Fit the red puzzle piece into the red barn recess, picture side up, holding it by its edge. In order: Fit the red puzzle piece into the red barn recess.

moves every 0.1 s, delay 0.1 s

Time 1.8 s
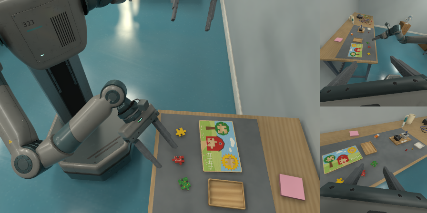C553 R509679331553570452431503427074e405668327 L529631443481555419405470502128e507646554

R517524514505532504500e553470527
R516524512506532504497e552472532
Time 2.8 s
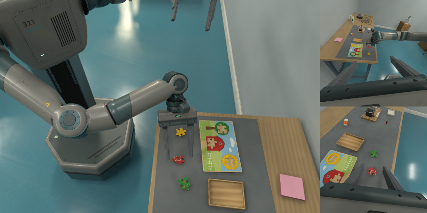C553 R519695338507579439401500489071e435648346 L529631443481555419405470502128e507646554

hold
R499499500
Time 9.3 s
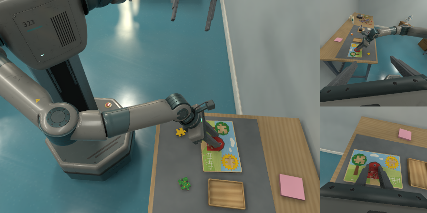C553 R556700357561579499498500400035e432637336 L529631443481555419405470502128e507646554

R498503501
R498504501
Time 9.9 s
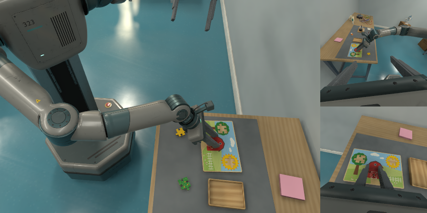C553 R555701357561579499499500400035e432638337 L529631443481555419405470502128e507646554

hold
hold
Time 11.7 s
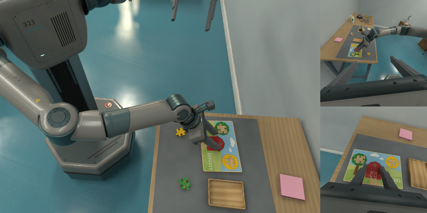C553 R555698357561579499499500400079e431635335 L529631443481555419405470502128e507646554

R468458503
R460459503
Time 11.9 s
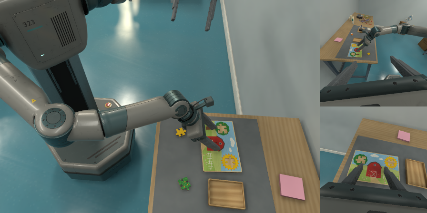C553 R552692357561579499499500400080e428632330 L529631443480555419405470502128e507646554

R458465503
R464473503
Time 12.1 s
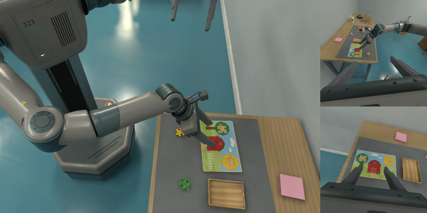C553 R545685358561579499499500400080e424628324 L529631443480555419405470502128e507646554

R472481502
R481489502
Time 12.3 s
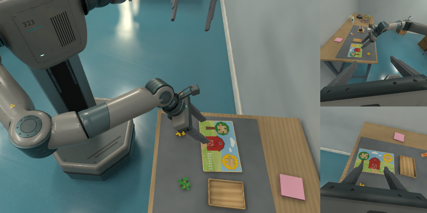C553 R539681358561579499499500400080e420626321 L529631443481555419405470502128e507646554

hold
R495497501
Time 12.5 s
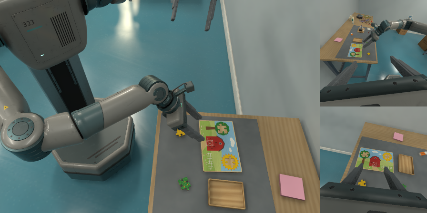C553 R536679358561579499499500400080e419626319 L529631443481555419405470502128e507646554

hold
hold
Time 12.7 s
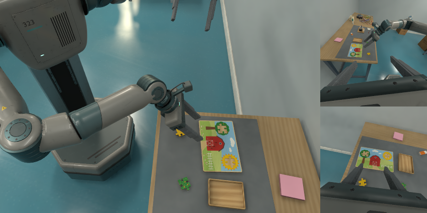C553 R536679358561579499499500400080e419626319 L529631443481555419405470502128e507646554

hold
hold
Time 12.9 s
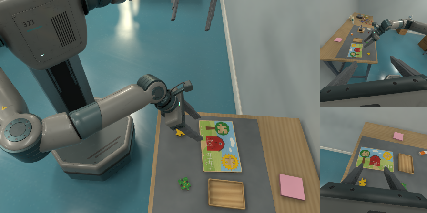C553 R536679359561579500499500400080e419625319 L529631443481555419405470502128e507646554

hold
hold
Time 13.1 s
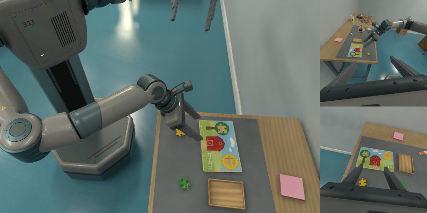C553 R536679359561579500499500400080e419625319 L529631443481555419405470502128e507646554

hold
hold
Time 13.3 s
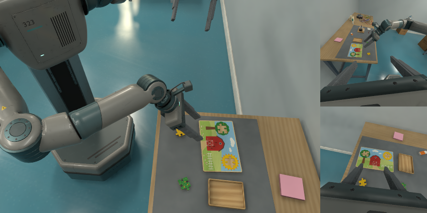C553 R536679359561579500499500400080e419625319 L529631443481555419405470502128e507646554

hold
hold
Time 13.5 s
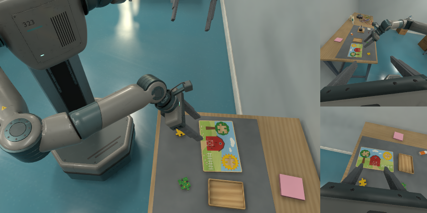C553 R536679359561579500499500400080e419625319 L529631443481555419405470502128e507646554

done
